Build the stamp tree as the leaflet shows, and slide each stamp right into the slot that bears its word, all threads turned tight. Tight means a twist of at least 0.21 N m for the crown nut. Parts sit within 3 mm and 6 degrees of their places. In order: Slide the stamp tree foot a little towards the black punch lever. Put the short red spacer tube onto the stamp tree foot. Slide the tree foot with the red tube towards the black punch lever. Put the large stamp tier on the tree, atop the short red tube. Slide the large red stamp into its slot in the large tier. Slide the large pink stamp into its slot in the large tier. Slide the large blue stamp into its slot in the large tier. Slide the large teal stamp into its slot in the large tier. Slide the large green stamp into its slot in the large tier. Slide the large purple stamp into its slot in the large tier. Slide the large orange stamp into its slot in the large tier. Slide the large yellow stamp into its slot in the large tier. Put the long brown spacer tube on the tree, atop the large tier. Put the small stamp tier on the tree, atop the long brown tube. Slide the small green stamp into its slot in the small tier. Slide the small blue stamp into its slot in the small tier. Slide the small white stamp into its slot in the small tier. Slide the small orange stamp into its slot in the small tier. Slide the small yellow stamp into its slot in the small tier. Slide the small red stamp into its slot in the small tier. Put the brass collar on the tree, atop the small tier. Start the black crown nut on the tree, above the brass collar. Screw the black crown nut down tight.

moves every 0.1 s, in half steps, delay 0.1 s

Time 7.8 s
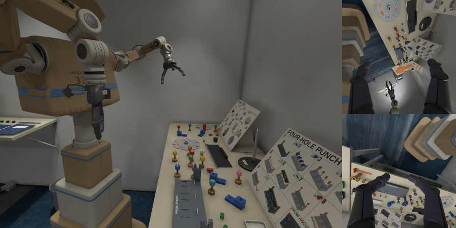C515 R444550384500600501476499597040t500471646i500528647e402455357 L501520543518576437594468488126t500575646i500426647e437479605

L474570381484498547500e580572473
L464562380492504544500e586558460
L458550383500506538500e586538451
Re504506498 L456542394508508532500e581518441
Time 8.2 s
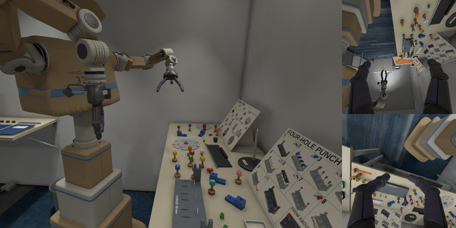C515 R444550384500600500476500597040t500471646i500528647e402454356 L496536519495569428600501494126t500575646i500426647e453495600

L452536407515510528500e577504437
L453532424521508522500e568494438
L458526442523506516500e557482441
L461524456525506512500e550474443
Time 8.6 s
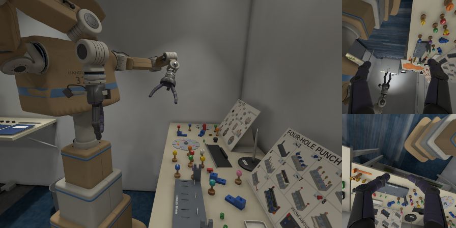C515 R444550384500600500476500597040t500471646i500528647e402455356 L487544500476573436597523490126t500575646i500426647e469497588

L469522469524504506500e542472449
L475518480521502503500e529478453
L481514488518502501500e524480462
L487510493516502501500e520480469
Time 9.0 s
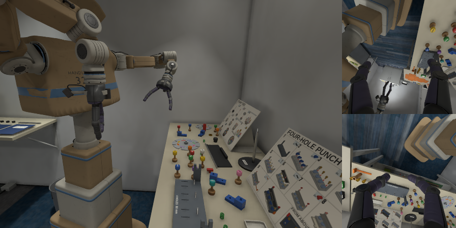C515 R444550384500600500476500597040t500471646i500528647e402455356 L480550493469582451595531492126t500575646i500426647e478490576

L490506496511500500500e512482475
L494502497506500500500
hold
hold
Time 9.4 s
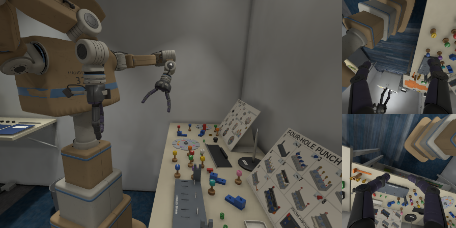C515 R444550384500600500476500597040t500471646i500528647e402455356 L479552492469585457595531494126t500575646i500426647e479488573

hold
hold
L497496500
L494494500
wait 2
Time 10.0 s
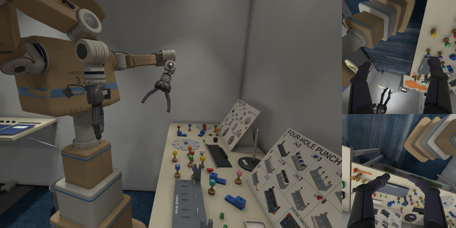C515 R444550384500600500476500597040t500471646i500528647e402455356 L478552492469585457595531494126t500575646i500426647e479488573

hold
R497500500499500499500
R499502501e508510500
Re507512495
R499498499
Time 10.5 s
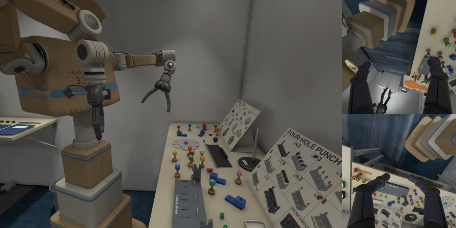C515 R444550384501600500476500597040t500471646i500528647e403456356 L478552492469585457595531493126t500575646i500426647e479488573

hold
hold
hold
B504502497
B511504492
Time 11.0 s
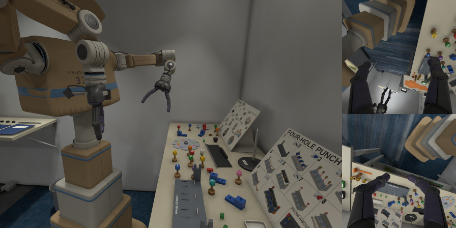C515 R444550384501600500476500597040t500471646i500528647e403456355 L478552492469585457595531493126t500575646i500426647e479488573

B519507487
B526510483
B533513478
B537514475
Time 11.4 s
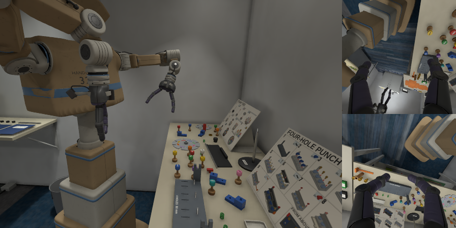C515 R449550382501600500479500598040t500471646i500528647e407457355 L487551489468585458594531490126t500575646i500426647e491488569

B541515472
B542515471
B542515472
B540515474
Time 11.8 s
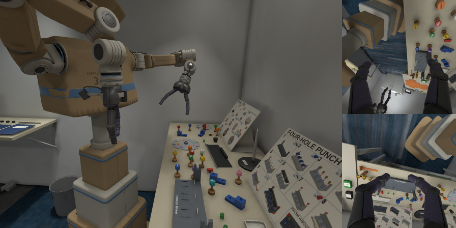C515 R461550376500600500488500599040t500471646i500528647e417457353 L508552479464585461593532482126t500575646i500426647e522488558

B537514475
B532512478
B526510483
B518507488
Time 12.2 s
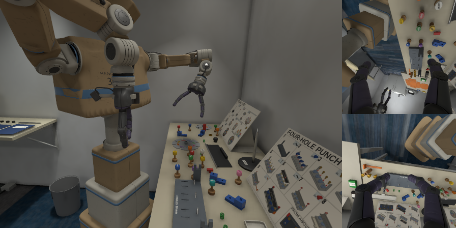C515 R470550371500600500495500600040t500471646i500528647e424456351 L524552470461585464592531475126t500575646i500426647e542488549

B510504493
hold
hold
hold
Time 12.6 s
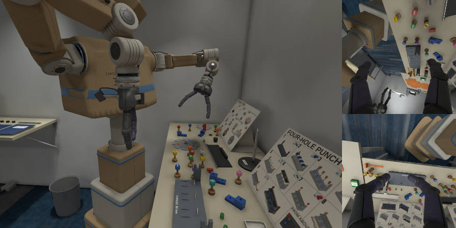C515 R472550370501600500497500600040t500471646i500528647e425456350 L528552468461585465591531474126t500575646i500426647e546488547

hold
hold
hold
hold
